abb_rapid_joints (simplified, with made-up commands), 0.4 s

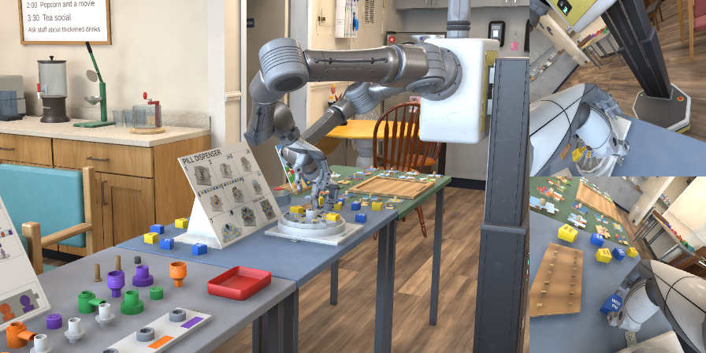R joints 68 32 -98 71 -97 92 0, 520 -198 27, 0 0 -100, -56 -83 0, 18, tips 14 25 134, 17 72 135, 7 47 76, -11 43 68. L joints 74 70 -101 110 -54 54 80, 406 200 201, 0 0 -100, 66 75 0, 53, tips 13 -16 134, 25 -86 136, 7 -86 136, -11 -86 131. Torso joints 822. Base. Camera -314 1921 600, 44 -88 -20, -89 -45 0
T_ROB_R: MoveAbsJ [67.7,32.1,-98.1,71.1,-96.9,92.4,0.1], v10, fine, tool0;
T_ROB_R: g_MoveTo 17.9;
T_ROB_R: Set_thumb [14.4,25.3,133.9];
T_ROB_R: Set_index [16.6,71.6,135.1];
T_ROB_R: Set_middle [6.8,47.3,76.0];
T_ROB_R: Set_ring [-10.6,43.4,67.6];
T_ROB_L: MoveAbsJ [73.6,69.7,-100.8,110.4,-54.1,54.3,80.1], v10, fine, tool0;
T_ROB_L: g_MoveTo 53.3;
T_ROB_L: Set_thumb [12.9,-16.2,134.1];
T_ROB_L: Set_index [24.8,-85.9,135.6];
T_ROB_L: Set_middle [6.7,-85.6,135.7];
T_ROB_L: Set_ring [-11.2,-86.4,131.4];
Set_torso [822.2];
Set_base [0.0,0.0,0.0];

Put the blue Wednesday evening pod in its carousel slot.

T_ROB_R: MoveAbsJ [69.4,33.9,-95.7,72.9,-92.5,95.5,5.4], v100, fine, tool0;
T_ROB_R: g_MoveTo 2.6;
T_ROB_R: Set_thumb [15.5,37.1,132.0];
T_ROB_R: Set_index [17.6,60.5,132.9];
T_ROB_R: Set_middle [6.8,47.4,71.0];
T_ROB_R: Set_ring [-10.6,44.4,62.5];
T_ROB_L: g_MoveTo 53.5;
T_ROB_L: Set_thumb [13.3,-16.5,134.1];
T_ROB_L: Set_index [24.8,-85.6,135.6];
T_ROB_L: Set_middle [6.7,-85.4,135.6];
T_ROB_L: Set_ring [-11.1,-86.5,131.4];
